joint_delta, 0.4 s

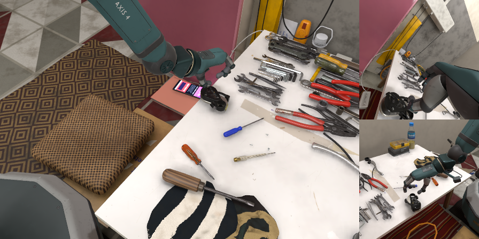R joints 25 52 101 -31 0, 668 -267 496, 32 -15 -93, 85 -39 36, 31, tips 19 19 119, 16 81 124, 5 48 99. Torso joints 286. Camera 80 -556 1086, 53 37 -76, 58 -82 0

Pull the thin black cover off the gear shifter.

R500500500500500565t497470504i505525500m499556527
